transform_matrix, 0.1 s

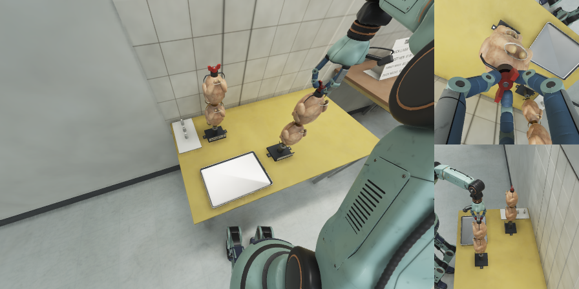R 497 -164 448, 0 0 -100, -35 94 0, 21, tips 0 -17 147, 14 9 148, -18 11 147. Base. Head 0 56. Camera 46 210 754, 56 0 -83, 0 -100 0
matrix: -0.937 -0.349 -0.003 0.497 -0.349 0.937 0.002 -0.164 0.002 0.003 -1.000 0.448; gripper: 0.021; thumb: 0.000 -0.017 0.147; index: 0.014 0.009 0.148; middle: -0.018 0.011 0.147
base: 0.000 0.000 0.000
head: 0.000 0.977

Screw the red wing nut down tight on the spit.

matrix: -0.937 -0.349 -0.002 0.497 -0.349 0.937 0.002 -0.164 0.001 0.003 -1.000 0.448; gripper: 0.006; thumb: 0.000 -0.015 0.146; index: 0.009 0.006 0.146; middle: -0.019 0.011 0.147
